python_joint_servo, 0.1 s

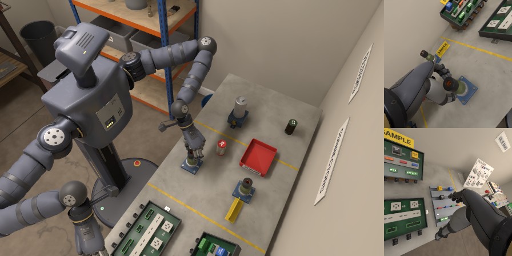R joints 65 89 -46 135 -114 99 -100, 402 -400 238, 0 0 -100, 77 -64 0, 96, tips 15 -12 123, 21 106 124, 4 106 125, -13 107 122, -28 104 102. L joints 103 45 -114 133 49 -61 80, 438 99 109, -1 0 -100, -93 38 1, 44, tips 15 -17 124, 24 -76 125, 6 -76 126, -10 -40 66, -22 -39 60. Torso joints 730. Base. Camera 738 -434 1141, -29 51 -81, 87 50 0
right.servo_j([1.142, 1.549, -0.808, 2.357, -1.994, 1.735, -1.747])
right.gripper.move(0.096)
right.move_thumb(0.015, -0.012, 0.123)
right.move_index(0.021, 0.106, 0.124)
right.move_middle(0.004, 0.106, 0.125)
right.move_ring(-0.013, 0.107, 0.122)
right.move_little(-0.028, 0.104, 0.102)
left.servo_j([1.798, 0.788, -1.994, 2.323, 0.852, -1.066, 1.390])
left.gripper.move(0.044)
left.move_thumb(0.015, -0.017, 0.124)
left.move_index(0.024, -0.076, 0.125)
left.move_middle(0.006, -0.076, 0.126)
left.move_ring(-0.010, -0.040, 0.066)
left.move_little(-0.022, -0.039, 0.060)
torso.move(0.730)
base.move(0.000, 0.000, 0.000)

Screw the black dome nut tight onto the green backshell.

right.servo_j([1.138, 1.551, -0.811, 2.358, -1.998, 1.728, -1.746])
left.servo_j([1.736, 0.619, -1.919, 2.312, 0.868, -1.466, 1.886])
left.move_ring(-0.010, -0.041, 0.066)
left.move_little(-0.021, -0.039, 0.059)
torso.move(0.731)
